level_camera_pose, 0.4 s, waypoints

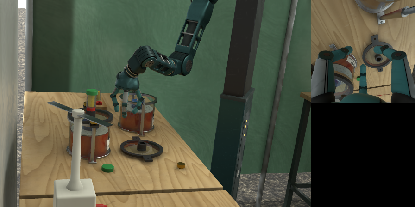R -69 530 1660, 0 100 1, 85 1 -52, 61, tips 0 -39 153, 34 20 152, -34 19 152. Base. Camera 660, 3 28 96, 100 -9 0
R483632665500600501585501448061t500500500i500500500m500500500 B500500500

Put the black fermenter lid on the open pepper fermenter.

R501640645500600500591500459061t500501500
